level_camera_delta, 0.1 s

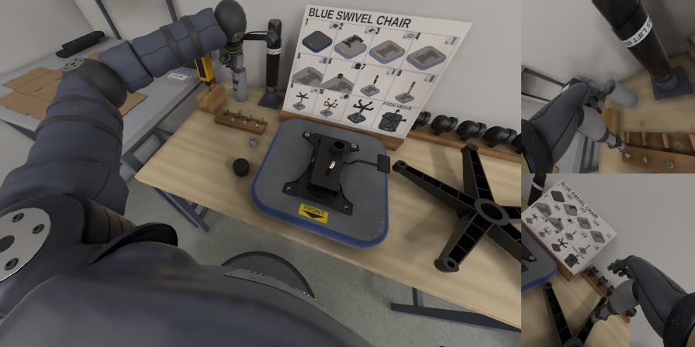R 525 195 222, 1 94 35, 2 -35 94, 94, tips 15 -8 124, 21 101 125, 4 101 125, -13 102 122, -27 99 105. L -89 323 621, -15 98 9, 5 10 -99, 69, tips 15 11 123, 15 -102 125, 6 -43 75, -10 -40 66, -21 -38 60. Base. Head 21 57. Camera 471, 0 84 55, 100 0 0

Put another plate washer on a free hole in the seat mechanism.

R500500500500500500501t500500500i500500500m500500500l500502499 L497501493500497499484t500489501i500512501m500500500r500500500l500500500 B500500500 E499500
